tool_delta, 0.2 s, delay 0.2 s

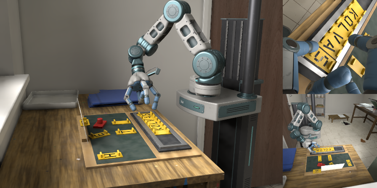R 13 370 1284, 15 78 -61, -97 0 -24, 68, tips 0 -44 157, 62 0 158, 0 43 157, 24 0 98. Camera 425, 0 24 97, 100 -1 0

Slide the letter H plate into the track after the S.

R561540538501501499501t500500500i500500500m500501500r500500500
